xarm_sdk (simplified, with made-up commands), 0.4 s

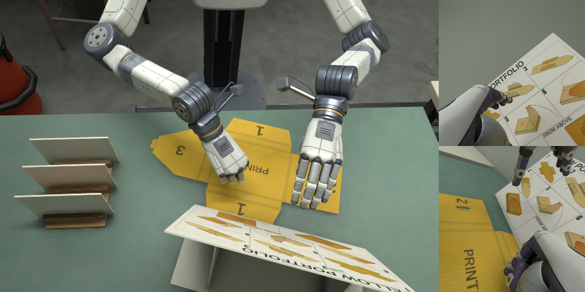R 690 -17 55, 3 18 -98, 84 53 12, 0, tips 21 44 81, 17 47 124, 6 43 74, -10 40 67, -22 38 60. L 789 89 192, 52 -19 -83, -78 29 -56, 96, tips 15 12 123, 21 -102 126, 4 -106 125, -13 -107 121, -28 -104 102. Camera 1067 -108 832, -50 5 -86, 5 100 3
right.set_servo_cartesian([689.8, -17.3, 55.2, 173.0, -7.9, 123.2])
right.set_gripper_position(0)
right.move_thumb(21.1, 44.0, 80.6)
right.move_index(17.2, 47.5, 124.4)
right.move_middle(5.9, 43.4, 74.1)
right.move_ring(-9.7, 39.9, 66.6)
right.move_little(-22.2, 38.4, 59.7)
left.set_servo_cartesian([789.0, 89.4, 191.7, -146.1, 0.1, -110.5])
left.set_gripper_position(850)
left.move_thumb(15.4, 11.7, 123.2)
left.move_index(21.0, -101.6, 125.5)
left.move_middle(4.0, -106.2, 125.5)
left.move_ring(-12.8, -106.5, 121.4)
left.move_little(-27.9, -104.2, 102.3)

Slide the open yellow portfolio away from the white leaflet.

right.set_servo_cartesian([660.7, -78.7, 84.1, 173.7, -3.3, 115.5])
right.move_thumb(21.1, 44.1, 80.6)
right.move_index(17.5, 47.9, 124.9)
right.move_middle(6.0, 43.7, 74.5)
right.move_ring(-9.7, 39.9, 66.5)
right.move_little(-22.0, 38.2, 60.4)
left.set_servo_cartesian([734.0, 145.1, 163.0, -164.4, 0.1, -110.4])
left.set_gripper_position(846)
left.move_thumb(15.5, 11.9, 123.2)
left.move_index(21.1, -106.2, 123.7)
left.move_middle(4.1, -106.6, 125.4)
left.move_ring(-12.8, -106.8, 121.3)
left.move_little(-27.7, -104.4, 102.3)
